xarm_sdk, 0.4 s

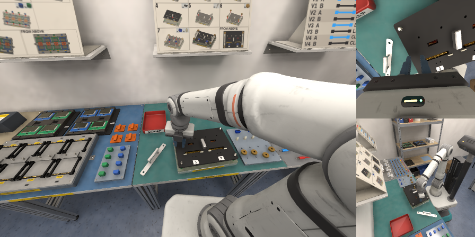R 324 167 93, 0 0 -100, -10 -100 0, 24. Base. Camera 6 155 549, 73 4 -68, 6 -100 0
arm.set_servo_cartesian([323.6, 166.6, 92.6, 179.9, -0.2, -5.7])
arm.set_gripper_position(184)
base.move(0.0, 0.0, 0.0)

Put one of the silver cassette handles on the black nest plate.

arm.set_servo_cartesian([303.3, 254.1, 75.3, 180.3, -0.1, -22.0])
